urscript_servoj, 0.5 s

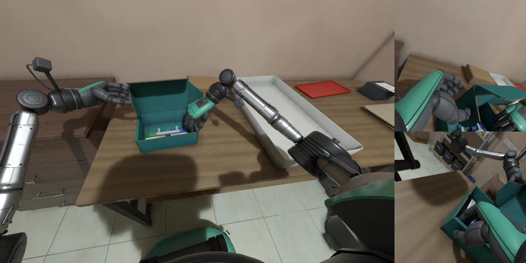R joints 55 36 -39 88 93 -89 -64, 495 -118 875, -3 10 -100, -18 98 10, 4, tips 16 38 124, 21 59 125, 4 56 125, -13 53 122, -27 54 109. L joints 38 27 -10 95 78 -63 34, 595 107 992, -7 -91 -41, -100 7 1, 43, tips 15 -17 124, 21 -77 126, 4 -74 125, -12 -75 122, -28 -90 109. Torso joints 223. Base. Head -14 40. Camera 146 -21 1271, 64 -19 -75, -24 -97 4
servoj([0.9549, 0.6313, -0.6888, 1.5315, 1.6296, -1.5563, -1.1227]) # right
rq_move(244) # right
set_thumb([0.016, 0.038, 0.124]) # right
set_index([0.021, 0.059, 0.125]) # right
set_middle([0.004, 0.056, 0.125]) # right
set_ring([-0.013, 0.053, 0.122]) # right
set_little([-0.027, 0.054, 0.109]) # right
servoj([0.6631, 0.4691, -0.1784, 1.6533, 1.3561, -1.0925, 0.5922]) # left
rq_move(141) # left
set_thumb([0.015, -0.017, 0.124]) # left
set_index([0.021, -0.077, 0.126]) # left
set_middle([0.004, -0.074, 0.125]) # left
set_ring([-0.012, -0.075, 0.122]) # left
set_little([-0.028, -0.090, 0.109]) # left
set_torso([0.223])
set_base([0.000, 0.000, 0.0000])
set_head([-0.2492, 0.6999])

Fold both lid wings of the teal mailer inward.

servoj([0.9546, 0.6317, -0.6881, 1.5322, 1.6307, -1.5560, -1.1231]) # right
rq_move(255) # right
set_thumb([0.014, 0.060, 0.115]) # right
set_index([0.020, 0.046, 0.120]) # right
set_middle([0.004, 0.050, 0.122]) # right
set_ring([-0.012, 0.050, 0.121]) # right
servoj([0.6934, 0.4457, -0.2059, 1.6269, 1.3612, -1.1036, 0.5788]) # left
rq_move(184) # left
set_thumb([0.015, -0.024, 0.124]) # left
set_index([0.021, -0.065, 0.126]) # left
set_middle([0.004, -0.064, 0.125]) # left
set_ring([-0.012, -0.064, 0.122]) # left
set_little([-0.028, -0.091, 0.109]) # left
set_head([-0.2520, 0.6990])
